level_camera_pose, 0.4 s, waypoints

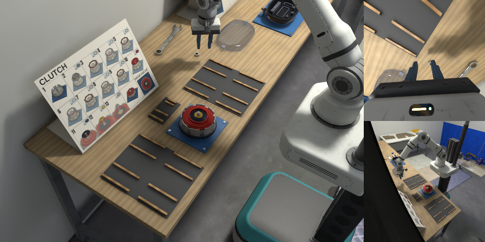R 112 1036 1258, 0 100 0, -100 0 -8, 34. Base. Camera 1118, 1 77 63, 100 -2 0
R528759564500600500400500492034 B500500500

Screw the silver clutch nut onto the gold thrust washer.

R521772574499600500401499487034
